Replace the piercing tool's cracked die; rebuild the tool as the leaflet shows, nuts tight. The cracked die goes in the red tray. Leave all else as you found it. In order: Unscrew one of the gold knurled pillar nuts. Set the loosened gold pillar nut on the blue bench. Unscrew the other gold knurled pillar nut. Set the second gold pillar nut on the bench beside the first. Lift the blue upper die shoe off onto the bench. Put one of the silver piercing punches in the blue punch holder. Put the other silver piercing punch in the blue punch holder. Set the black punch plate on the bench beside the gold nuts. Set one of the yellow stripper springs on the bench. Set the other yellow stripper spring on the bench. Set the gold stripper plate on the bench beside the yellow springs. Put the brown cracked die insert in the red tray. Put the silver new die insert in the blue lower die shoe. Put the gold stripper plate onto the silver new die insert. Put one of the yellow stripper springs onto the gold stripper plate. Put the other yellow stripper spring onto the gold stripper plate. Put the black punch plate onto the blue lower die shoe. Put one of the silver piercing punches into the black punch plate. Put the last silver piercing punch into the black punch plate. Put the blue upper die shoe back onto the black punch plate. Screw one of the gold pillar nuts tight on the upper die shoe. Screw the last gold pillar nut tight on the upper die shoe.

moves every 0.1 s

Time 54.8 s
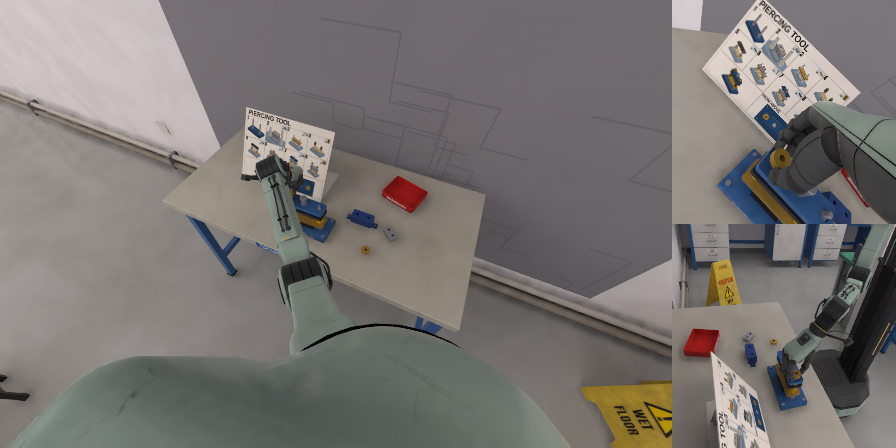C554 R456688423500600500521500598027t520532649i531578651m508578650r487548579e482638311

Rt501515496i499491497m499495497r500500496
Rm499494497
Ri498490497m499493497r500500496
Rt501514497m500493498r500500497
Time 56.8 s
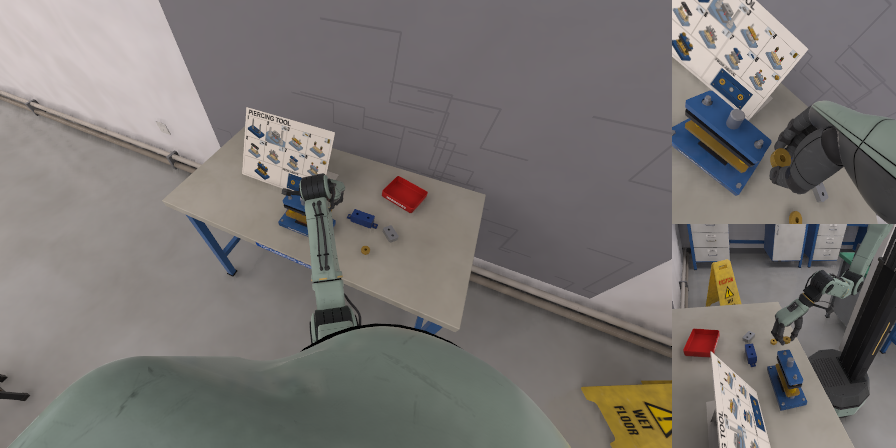C554 R494686400500600500534500594024t520533649i531576651m508576650r487552567e498655290

R534535481500506500500
R528541484500505499500
R521543487499504499500
R514543491500503500500
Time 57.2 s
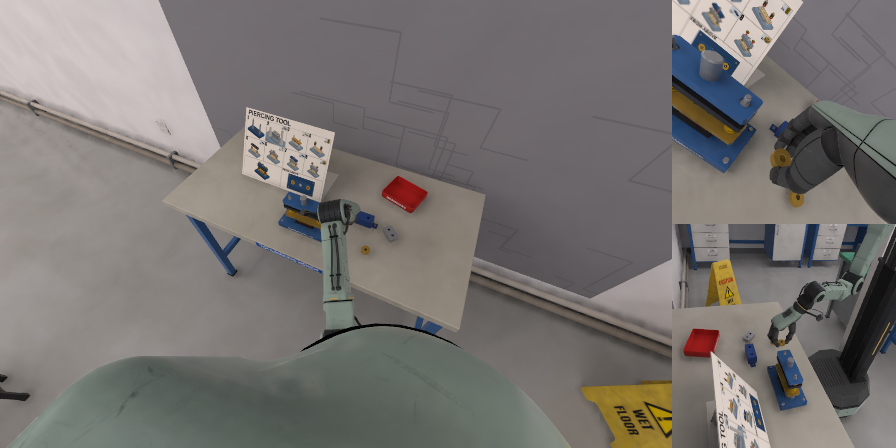C554 R505702394500600500540500592024t520533649i531576651m508576650r487552567e502660280

R509537495500503500500
R505528497
R502521499501501499500
R501518499
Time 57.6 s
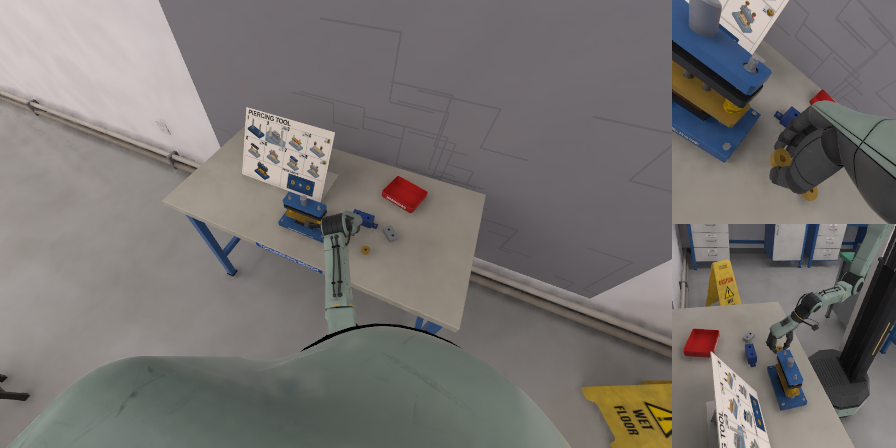C554 R507717392500600500543500590024t520533649i531576651m508576650r487552567e502661277

R500513499500501500500
hold
hold
hold
hold
